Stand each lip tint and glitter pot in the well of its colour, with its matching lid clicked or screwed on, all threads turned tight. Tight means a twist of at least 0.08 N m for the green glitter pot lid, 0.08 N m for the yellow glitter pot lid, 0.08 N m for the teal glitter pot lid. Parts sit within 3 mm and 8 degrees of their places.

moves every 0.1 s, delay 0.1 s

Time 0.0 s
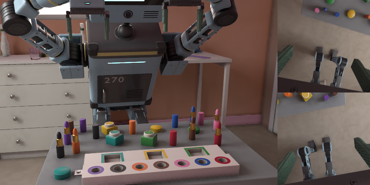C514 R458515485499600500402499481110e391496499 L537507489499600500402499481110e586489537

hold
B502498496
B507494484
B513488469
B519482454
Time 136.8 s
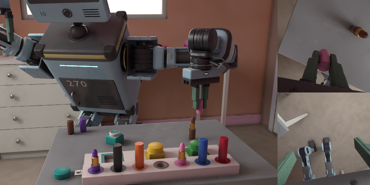C514 R382515476499600500403499525110e328495518 L548566455500600500410500457019e586534517

L481485448499490500500
L481489448499490500500e480495449
L481490447499490500500e476493451
L481492447499490499500e472492453
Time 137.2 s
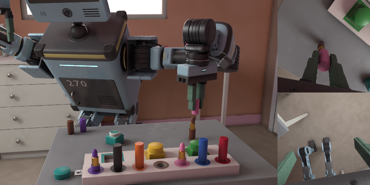C514 R382515476499600500403499525110e328495518 L539560432499600500418499443019e577532494

L481495447500490499500e468493455
L480496446499490500500e464492456
L481498446499490500500e462492461
L482501447499490500500
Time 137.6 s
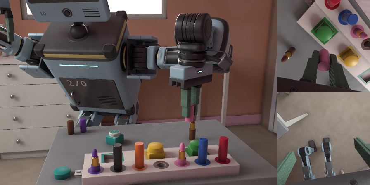C514 R382515476499600500403499525110e328495518 L531558409499600501427500432019e562529475

L483505451499491499500
L488509464498493499500
L494511479
L499508491499498500500
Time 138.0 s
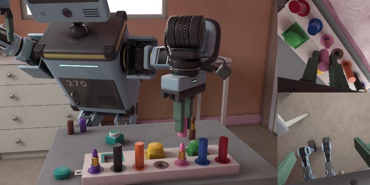C514 R382515476499600500403499525110e328495518 L525561394499600501434500425019e548528465

hold
hold
L501500500
hold
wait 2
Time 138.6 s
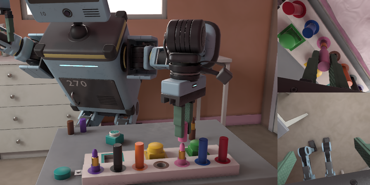C514 R382515476499600500403499525110e328495518 L525562393499600500435500424019e547528464

L500505500
L500511500
L500513500
L500512500
L500510500
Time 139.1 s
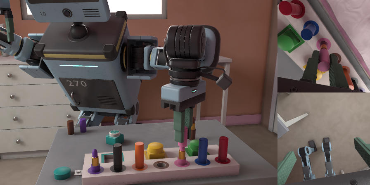C514 R382515476499600500403499525110e328495518 L525566393499600500435500424019e548530465

L500509500
L500511500
L500513500
L500515500
